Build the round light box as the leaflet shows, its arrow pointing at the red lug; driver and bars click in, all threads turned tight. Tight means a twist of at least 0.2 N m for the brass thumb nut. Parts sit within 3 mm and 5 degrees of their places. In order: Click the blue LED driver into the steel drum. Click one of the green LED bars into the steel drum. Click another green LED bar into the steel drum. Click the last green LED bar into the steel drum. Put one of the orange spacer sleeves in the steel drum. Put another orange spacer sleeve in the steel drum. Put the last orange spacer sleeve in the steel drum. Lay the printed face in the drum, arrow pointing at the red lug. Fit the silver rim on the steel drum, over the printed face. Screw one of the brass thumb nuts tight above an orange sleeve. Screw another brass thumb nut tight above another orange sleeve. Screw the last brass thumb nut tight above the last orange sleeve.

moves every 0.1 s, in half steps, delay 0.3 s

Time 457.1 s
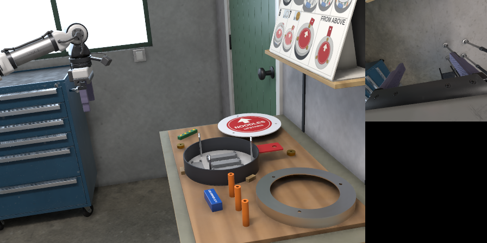C521 R416591547500600500510500401110e342556501

hold
B501501500
B504505500
B508511500
B512516500
B516521501
B520526501
B524530501
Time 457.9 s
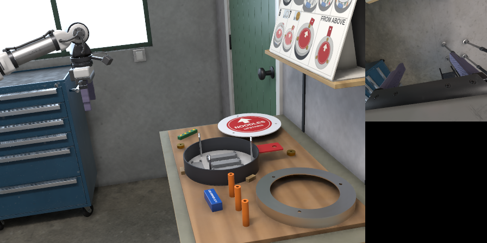C521 R418591549500600500510500401110e343556503

B526534500
B528537501
B530539501
B532541501
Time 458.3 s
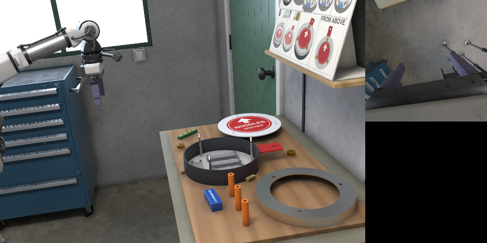C521 R424591561500600500510500401110e350556514

B533543501
B534543501
B534543501
B533543501
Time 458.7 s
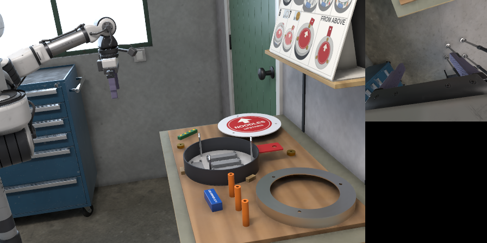C521 R435591579500600500510500401110e361556532

B532542501
B531539500
B529537500
B526534501
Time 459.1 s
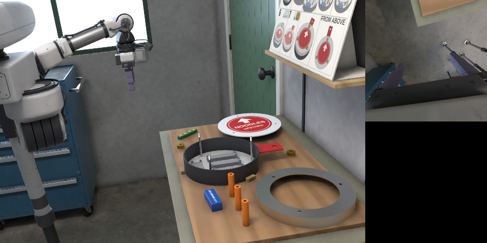C521 R447591599500600500511500401110e373556552

B523530501
B520526501
B516521500
B513516500
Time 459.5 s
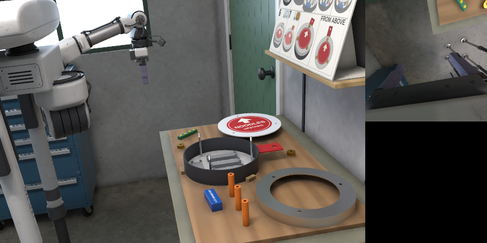C521 R457591617500600500511499401110e383556570

B509511500
B505506500
hold
hold
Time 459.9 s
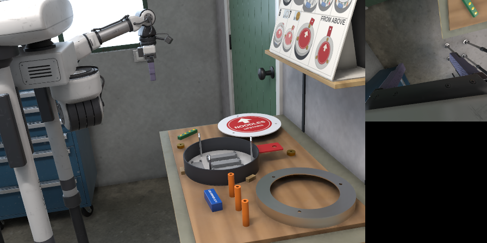C521 R463591628500600499511499401110e389556580

hold
hold
hold
R507504474500506500460e490490492
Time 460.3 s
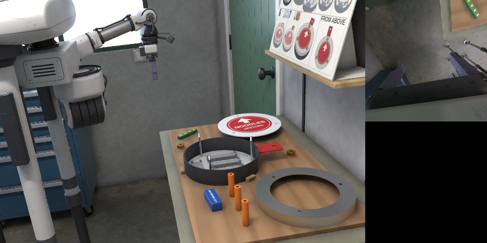C521 R464591629500600500511500401110e390556582

R516508442500514500460e481478485
R523510412500522500460e476480482
R527514394500526500500e477494487
R530516384500530500460e483502493
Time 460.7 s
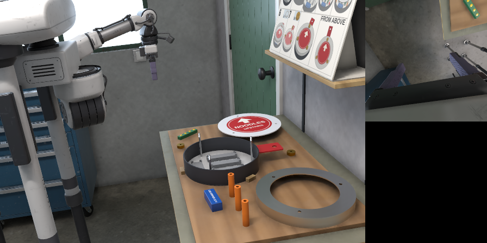C521 R465592627500600499509499400110e390555581

R533516383498530499460e492504498
R534516381498530499469e502502501
R532516380498530499500e509502505
R532516380498530499500e518500508
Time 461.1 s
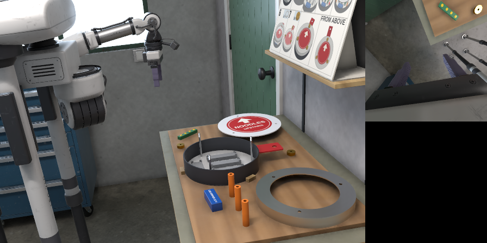C521 R470595606500600500491500400073e385553578

R534516381498530499500e530496512
R534516381500530500500e539496517
R533514379500530500500e551494519
R532516380498530499500e566508525
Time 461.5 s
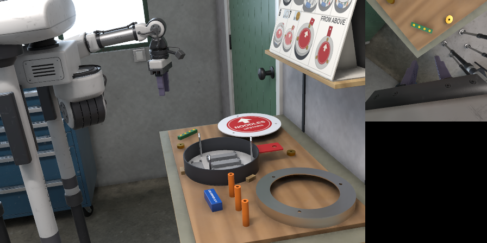C521 R477598581500600500470500405042e387553579

R534516381498530499500
R534516381498530499500
R532516380497530501500e602482513
R532516380497530501500e611476506
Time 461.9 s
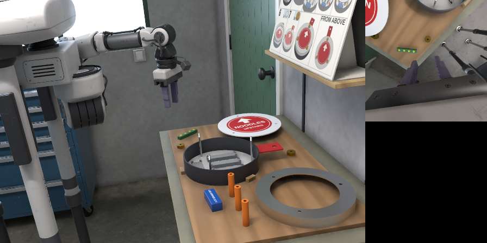C521 R483602555500600501449501414042e397552583

R533516383500530500500e622476499
R534516381500530500500e636488493
R532516380498530499500e643496481
R532516380498530499500e654520473
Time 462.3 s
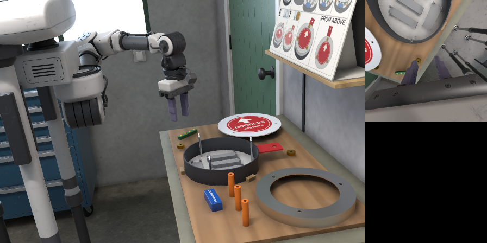C521 R490605530500600500432500427042e419549586

R532516380498530499500e656526458
R532518380498530499500e646510439
R533516383500530500500e631494424
R531516382500530500500e623496415
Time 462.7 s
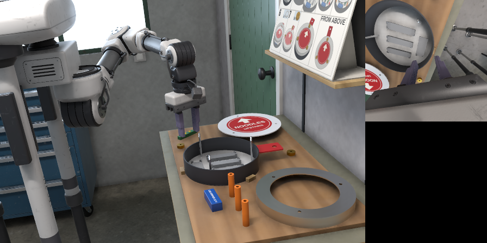C521 R496609505500600501417500444042e450548583

R532520385498528499500e610500405
R527536398498524499500e590508415
R522550419498520499500e571522430
R514558450498514499500e546528454
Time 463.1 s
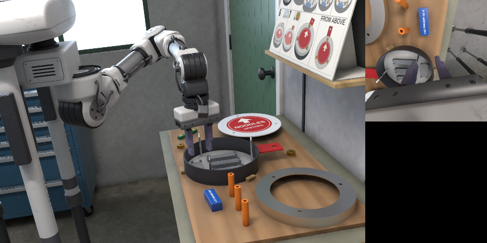C521 R503612480500600501407500464042e479549567

R507554479
R502532496
R500512500
hold
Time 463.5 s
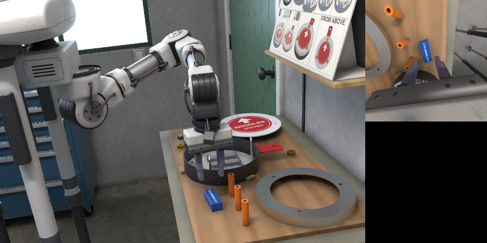C521 R507622462500600500402500478042e495552551

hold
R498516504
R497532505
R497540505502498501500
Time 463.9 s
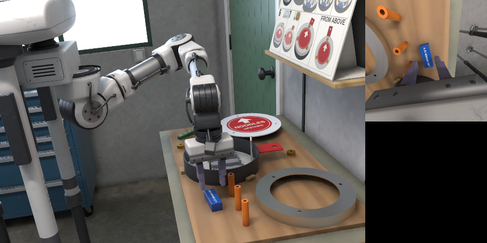C521 R508626462500600500402500478042e496555551

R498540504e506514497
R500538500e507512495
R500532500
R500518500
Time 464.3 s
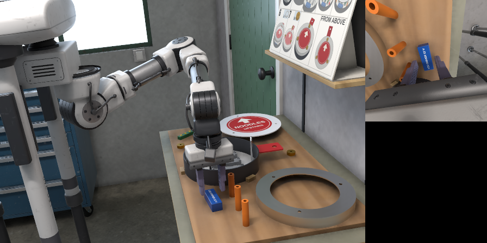C521 R507632462500600500402500478042e497558551

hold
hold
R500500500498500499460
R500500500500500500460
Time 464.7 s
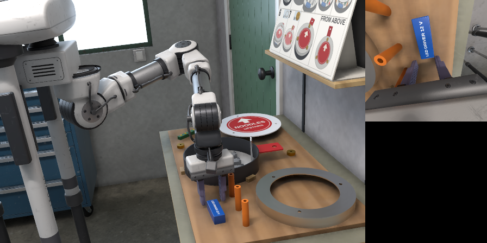C521 R507638463500600501403500477042e498560550

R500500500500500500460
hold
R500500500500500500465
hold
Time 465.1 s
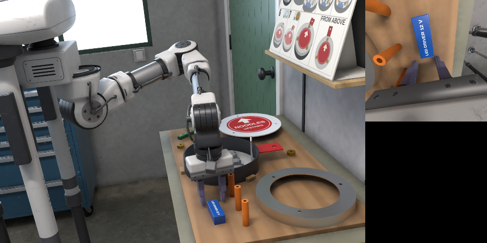C521 R507638463500600500403500477042e498560551

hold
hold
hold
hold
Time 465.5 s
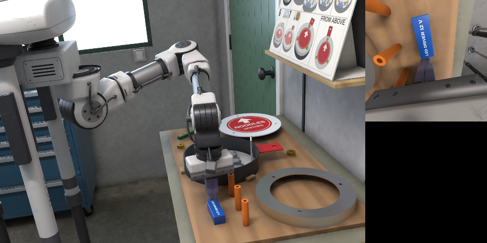C521 R507638463500600500403500477000e498560551

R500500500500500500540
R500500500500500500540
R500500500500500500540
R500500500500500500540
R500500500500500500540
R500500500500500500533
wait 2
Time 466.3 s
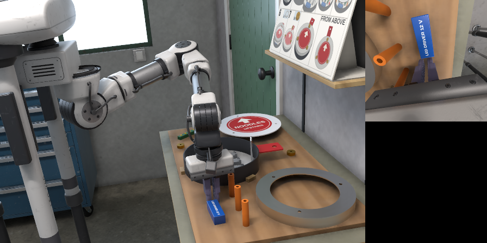C521 R507638463500600500403500477016e498560551

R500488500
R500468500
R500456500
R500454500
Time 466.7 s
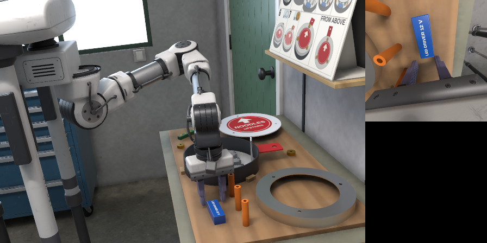C521 R507638463500600500403500477042e498560551

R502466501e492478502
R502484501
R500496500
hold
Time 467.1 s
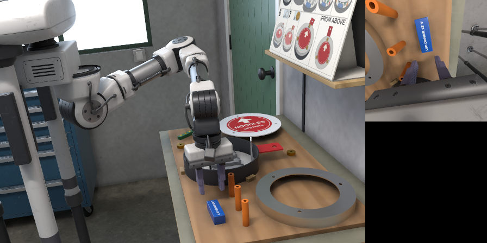C521 R507629463500600500403500477042e497557551

hold
R502508471500502500500
R504516443500504500500
R503518433500506500500
R502518442e533510445
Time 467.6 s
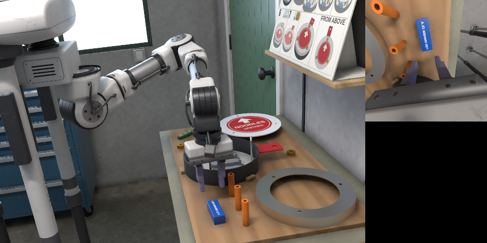C521 R507628462500600500403500477042e496555551

R501524464e520508463
R501530487e510512485
R500532500e504514500
R499528502
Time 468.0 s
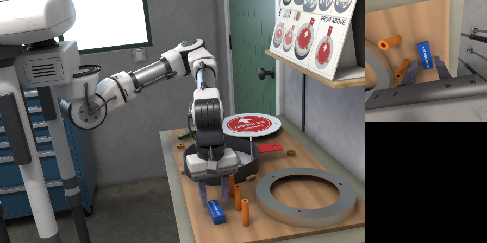C521 R508632449500600501402500481042e504558540

R500518500
hold
hold
R500500500500502500460
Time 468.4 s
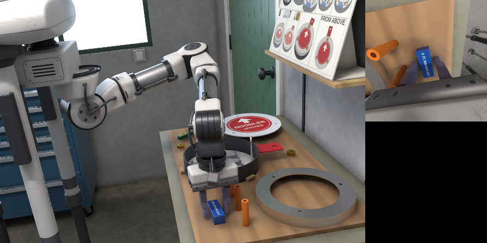C521 R508639449500600500402500480042e505560537

R500500500500502500460
R500500500500500500460
hold
hold
R500500500500500500472
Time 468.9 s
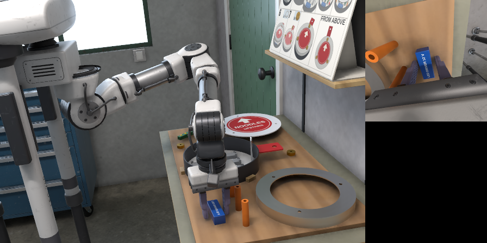C521 R508639449500600500402500481042e506561537

hold
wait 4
R501472503
R501442507
R497416526e473456533
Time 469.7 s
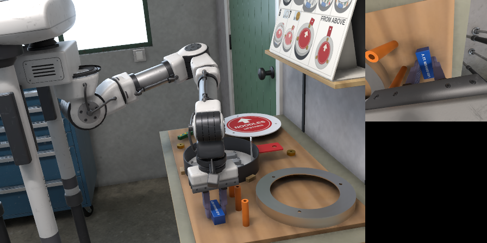C521 R508639449500600500402500481027e506561537

R494406547500502500500e458452552
R491420578e441464577
R488444601500504500500e427482595
R487466614502504501500e418498603
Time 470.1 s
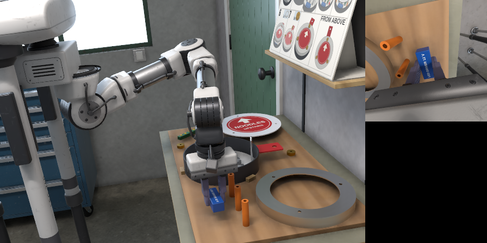C521 R508628451500600500402500481027e503556541

R487480619502504501500e408508600
R488488621502504501500e398516597
R487488623502504501500e391522590
R486488620500504500500e386528579
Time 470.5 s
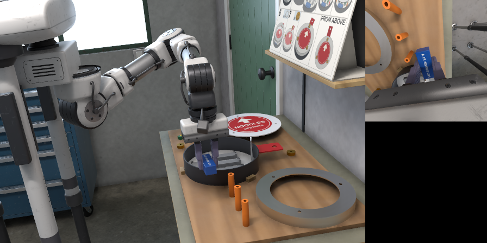C521 R506615471500600500401500483027e488551560

R487490614500504500500e386526565
R491500586502504501500
R495508554
R498510524
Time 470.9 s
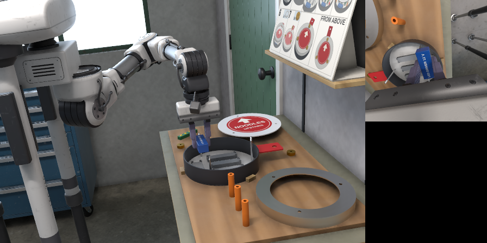C521 R503612496500600500401500486027e465556579

hold
R500500500
hold
R500502500
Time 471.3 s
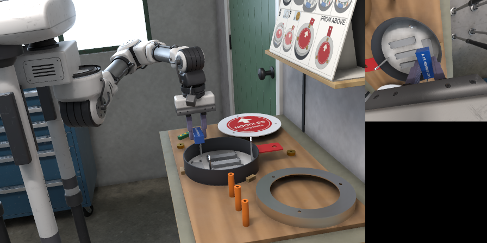C521 R501613510500600500401500488027e452560585

R495516502
R490532501500502500500
R491546500
R496554500e500520504
R500558500e503522504
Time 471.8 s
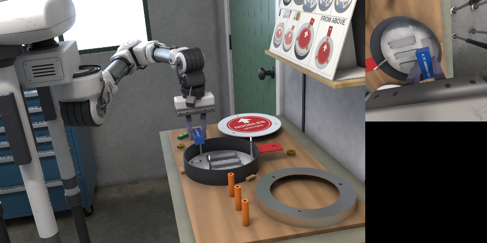C521 R501614510500600500401500488027e452560585

R500558500e503522504
R498552499
R498544499
R500532500
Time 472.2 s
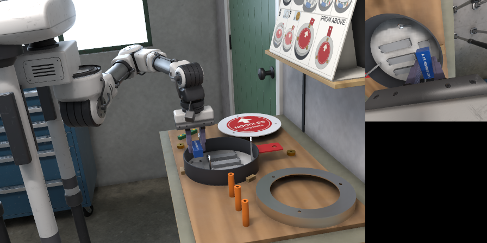C521 R500625510500600500401500489027e452565586

R500522500
R500518500
R500518500
R500524500
